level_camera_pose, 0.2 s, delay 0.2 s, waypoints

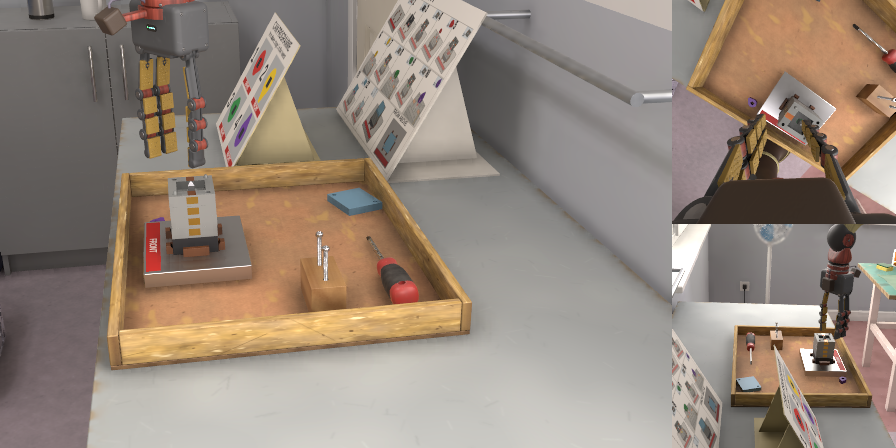R -199 344 1049, 0 100 0, 74 0 -67, 58. Base. Camera 494, 0 40 92, 100 0 0
R450586512500600500574500433058 B500500500

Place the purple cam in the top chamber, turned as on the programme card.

R445587519500600500598500479031 B500501500
